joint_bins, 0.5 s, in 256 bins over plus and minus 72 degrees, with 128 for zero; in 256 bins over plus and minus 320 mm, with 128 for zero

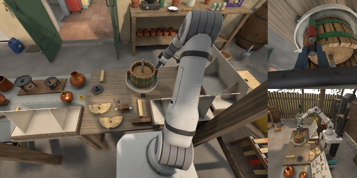R joints 17 40 93 31 45 -99, 659 -97 211, 19 32 -93, -87 50 -1, 18. Torso joints 556. Base. Head -5 53. Camera -2 144 819, 60 -5 -80, -8 -100 0

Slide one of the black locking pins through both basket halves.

128 129 127 128 128 128 68 128 128 128 128 128 128
